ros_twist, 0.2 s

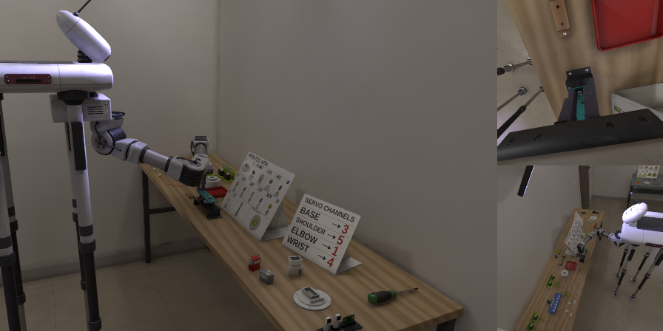R 668 114 89, 0 0 -100, 100 1 0, 14. Base. Camera 3 -1717 741, 43 86 -27, 90 -44 3

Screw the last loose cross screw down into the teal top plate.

twist: {linear: {x: 0.000, y: 0.000, z: 0.000}, angular: {x: 0.00, y: 0.00, z: 2.11}}
gripper: {position: 0.014}
cmd_vel: {linear: {x: 0.000, y: 0.000}, angular: {z: 0.00}}
